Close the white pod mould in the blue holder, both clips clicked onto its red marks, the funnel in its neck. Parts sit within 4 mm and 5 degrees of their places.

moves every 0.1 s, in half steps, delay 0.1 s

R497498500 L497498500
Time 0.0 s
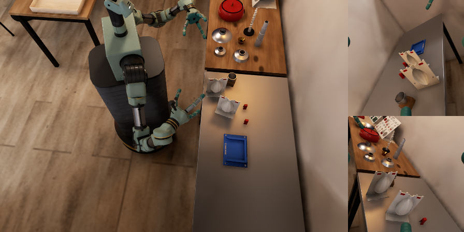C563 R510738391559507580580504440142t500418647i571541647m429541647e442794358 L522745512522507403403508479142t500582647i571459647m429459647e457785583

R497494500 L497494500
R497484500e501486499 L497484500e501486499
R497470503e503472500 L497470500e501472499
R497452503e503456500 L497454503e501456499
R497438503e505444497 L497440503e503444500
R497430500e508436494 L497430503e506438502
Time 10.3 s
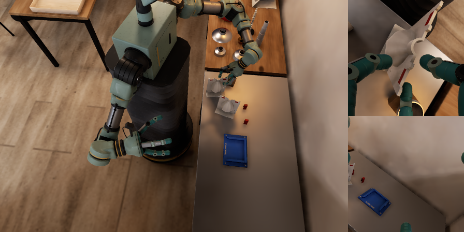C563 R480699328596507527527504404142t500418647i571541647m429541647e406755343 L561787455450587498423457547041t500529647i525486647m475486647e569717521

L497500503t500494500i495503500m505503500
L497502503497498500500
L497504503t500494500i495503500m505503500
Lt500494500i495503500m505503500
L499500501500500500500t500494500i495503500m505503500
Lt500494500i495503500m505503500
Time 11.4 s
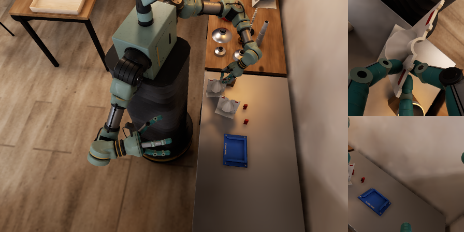C563 R480699328596507527527504404142t500418647i571541647m429541647e406755343 L561788455450586497423457547008t500510647i511494647m489494647e568718521

Lt500500499i499501499m506503499
Lm506503499
Lt500497499i496502498m502500499
Lt500486494i482510490m514507490
Lt500476486i470517478m525514478
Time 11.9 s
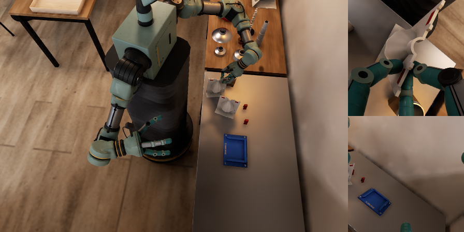C563 R480699328596507527527504404142t500418647i571541647m429541647e406755343 L561788455450586497423457547001t500507646i510494647m494497646e568718521

Lt500471479i464521467m532518468
L499492501t500473480m531518470
L499472501i466520468
L497446500
L490420494500496500500i468523469m528513474
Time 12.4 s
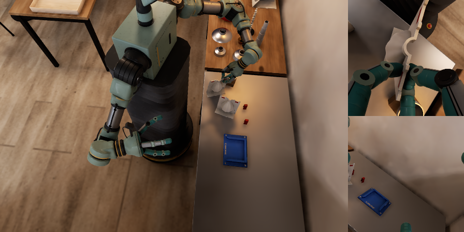C563 R480699328596507527527504404142t500418647i571541647m429541647e406755343 L561785455450587497423457547000t500505645i504491645m495502643e569716522

L479404484500490500500i473525471m530512473
L467388474500484500500i474526472m531510473
L457380464500480500500
L451374459500478500500i474527472
L449372455500476500500i475527472
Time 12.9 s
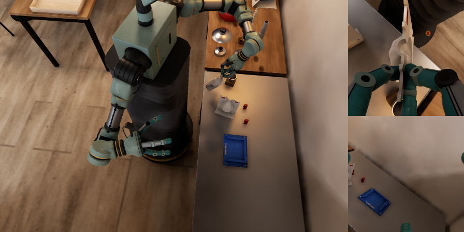C563 R480699328596507527527504404142t500418647i571541647m429541647e406755343 L555764450451587492418458539000t500504645i503491645m495504643e570708523

L448372454501476501500m531509473
L449372452501476501500t500475482
L451376446499474501500i475528472m532509473e516472461
L456386438499470501500
L471412421499462501500i475528471m532508473
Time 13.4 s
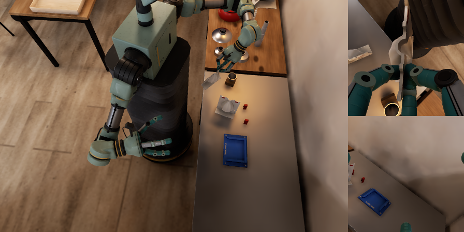C563 R480699328596507527527504404142t500418647i571541647m429541647e406755343 L546739439453587484413458524000t500505645i504491646m495504643e573702517

L490446406500456500500
L512488393500454500500
L530524388500452500500i475529471m532507473
L543550388500452500500i475529470
L548564391500454500500
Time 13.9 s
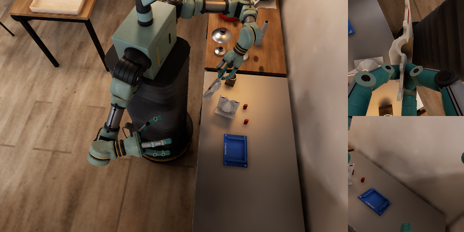C563 R480699328596507527527504404142t500418647i571541647m429541647e406755343 L548737417460587471410457496000t500505645i504492646m495504643e575704502

L550568395500454500500m532506473
L550570395499454499500i475529470
L550572395500454497500i475530470
L550572392500454497500
L550572392500454497500m532505474e478548414
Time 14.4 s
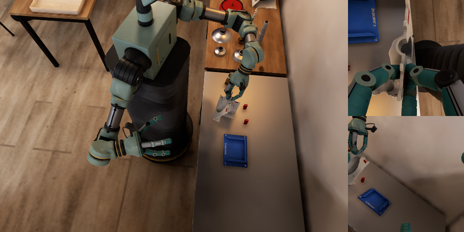C563 R480699328596507527527504404142t500418647i571541647m429541647e406755343 L558751395471587461415458468000t500505645i504492646m495504643e574712487

L550572392500454497500e472550411
L551572393500454497500i476530471
L551570393500454497500
L550568395500456497500t499475482i476531471m533505473
L546566402500458497500i476531470m533504473
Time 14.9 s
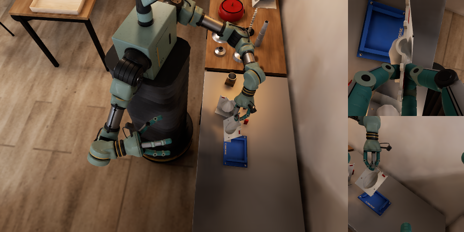C563 R480699328596507527527504404142t500418647i571541647m429541647e406755343 L569765372485588455429458443000t500505645i505492646m495504643e567720469

L540558415500464497500t499475482i476532470
L533546433500470497500t499475482i477532471
L520528459499480499500
L510514482
L504502498499496499500t499475482m534503473
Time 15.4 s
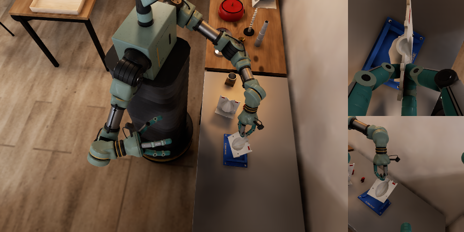C563 R480699328596507527527504404142t500418647i571541647m429541647e406755343 L575774359494588453441459430000t500505645i505492646m495504643e561723455

L500498503t499475482i477532471
Lt499475481i477533470
Lt499475481i478533470
L499504504t498475481
L496514507496500502500t498475481m534502472
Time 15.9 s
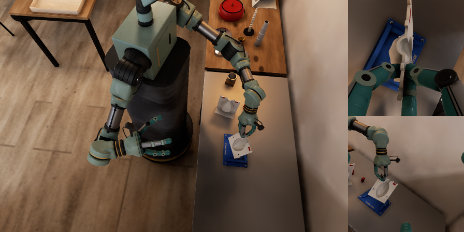C563 R480699328596507527527504404142t500418647i571541647m429541647e406755343 L575775359494588453441459430000t500505645i505493646m495504643e561723455

L495526509t498475481i478533470
L495530509t498475481
L496528504t498475481i478534470
L497524500497500500500t498475481m535501472
L498516496t498475481
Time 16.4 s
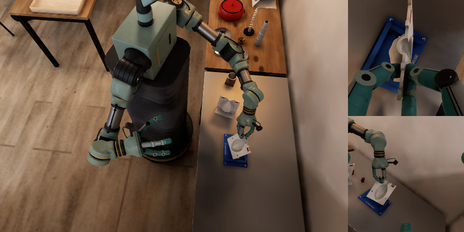C563 R480699328596507527527504404142t500418647i571541647m429541647e406755343 L575780359494587451442457431000t500505645i511497647m496502643e559727456

L499512499494500500500t500475482i467522468m529513474
L500510503492500501500i458500472
L499510507490500502500t500488491i476492488m505519491
L501506514490500502500m502517494
L498504514492500501500t500490492i475494486m503519492
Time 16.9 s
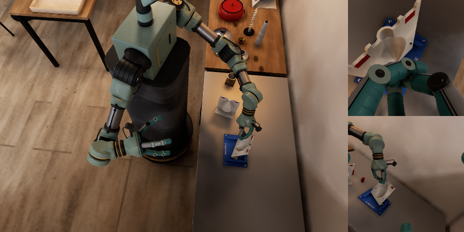C563 R480699328596507527527504404142t500418647i571541647m429541647e406755343 L575783359493584447442453433020t500488637i503520636m521494631e558730458

Lt500516510i501478511m476504516
Lt500516510i501478510
hold
hold
hold
